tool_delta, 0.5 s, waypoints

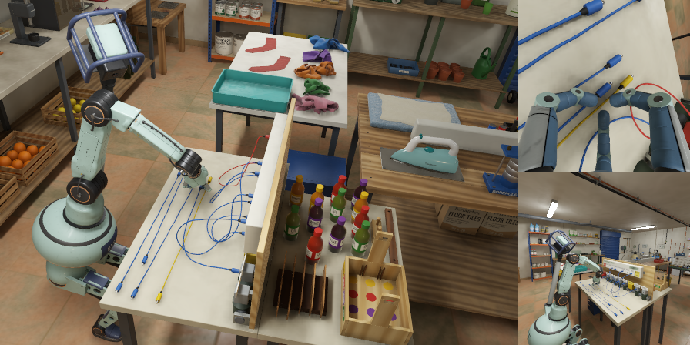R -154 1128 1399, 11 83 55, 93 -29 25, 20, tips 0 -18 133, 15 9 133, -16 9 132. Base. Camera 1165, 5 60 80, 100 -8 0

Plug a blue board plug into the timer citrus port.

R493496531500500500501t500500500i500500500m499500500
